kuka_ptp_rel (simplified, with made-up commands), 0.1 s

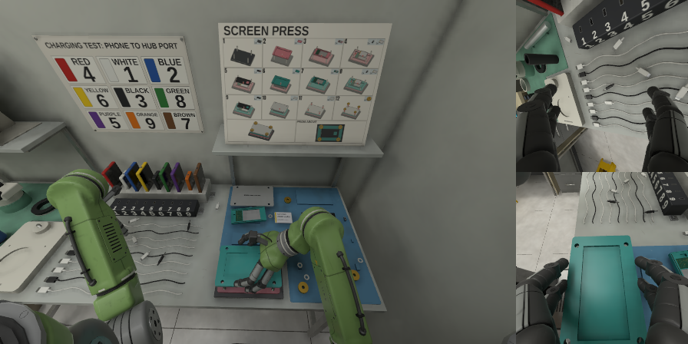R joints -16 -49 81 90 90 -132 81, 338 49 94, -1 68 -74, 100 2 0, 96, tips 18 -56 146, 18 56 146, -18 61 146, -18 -61 146. L joints 33 -25 83 73 113 133 161, 417 505 131, 19 47 -86, -26 -82 -51, 126, tips 18 74 147, 18 -74 146, -18 -74 146, -18 74 147. Torso joints 594. Base. Camera 115 4 647, 74 3 -67, 4 -100 0

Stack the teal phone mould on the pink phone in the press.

R: PTP_REL {A1 -0.06, A2 0.11, A3 -0.32, A4 0.04, A5 -0.24, A6 0.28, A7 -0.26}
R: GRIP(96.2)
